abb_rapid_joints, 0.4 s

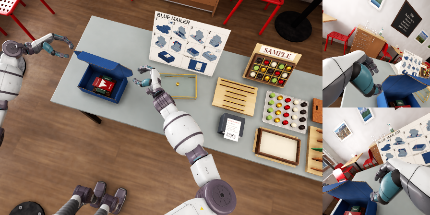R joints 78 51 -81 95 51 -12 91, 800 -98 972, 12 86 -50, 99 -14 0, 42, tips 21 27 153, 30 89 155, 6 90 155. L joints 47 33 -5 73 86 -62 11, 829 326 969, 3 -87 -50, -100 -4 0, 42, tips 21 -27 153, 30 -89 154, 6 -89 154. Torso joints 519. Base. Camera 375 -328 1936, 29 6 -96, 29 -96 2
T_ROB_R: MoveAbsJ [77.9,51.0,-81.4,95.3,51.3,-12.0,91.2], vmax, fine, tool0;
T_ROB_R: g_MoveTo 42.3;
T_ROB_R: Set_thumb [21.4,26.7,152.8];
T_ROB_R: Set_index [29.5,89.1,154.6];
T_ROB_R: Set_middle [6.1,89.6,154.6];
T_ROB_L: MoveAbsJ [46.6,32.8,-5.2,73.3,86.2,-62.0,10.9], vmax, fine, tool0;
T_ROB_L: g_MoveTo 42.0;
T_ROB_L: Set_thumb [21.4,-26.9,152.8];
T_ROB_L: Set_index [30.0,-89.1,154.1];
T_ROB_L: Set_middle [5.9,-89.4,154.2];
Set_torso [519.4];
Set_base [0.0,0.0,0.0];

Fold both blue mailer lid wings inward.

T_ROB_R: MoveAbsJ [77.8,50.7,-81.5,94.9,51.3,-11.9,91.1], vmax, fine, tool0;
T_ROB_R: g_MoveTo 42.6;
T_ROB_R: Set_thumb [21.3,26.6,152.8];
T_ROB_R: Set_index [29.5,88.9,154.3];
T_ROB_R: Set_middle [5.8,90.3,154.1];
T_ROB_L: MoveAbsJ [46.7,32.7,-5.2,73.2,86.2,-62.0,10.8], vmax, fine, tool0;
T_ROB_L: g_MoveTo 41.7;
T_ROB_L: Set_thumb [21.6,-27.1,152.6];
T_ROB_L: Set_index [30.1,-89.3,154.1];
T_ROB_L: Set_middle [5.9,-90.0,154.3];
Set_base [0.0,0.2,0.0];
